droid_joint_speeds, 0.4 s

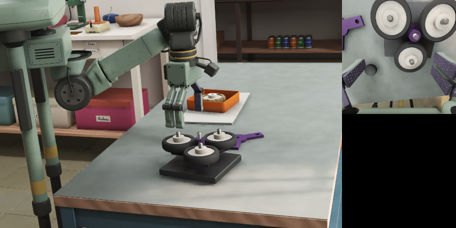R joints -1 115 76 93 64 101 -67, 533 -381 110, 0 -1 -100, -52 -85 0, 120. Torso joints 555. Base. Camera 426 -1685 543, 5 95 -30, 99 -7 -7

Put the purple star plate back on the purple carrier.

[-0.32, -0.05, 0.01, -0.16, 0.08, 0.07, 0.29, 0.00, 0.000, 0.000, 0.000, 0.000]
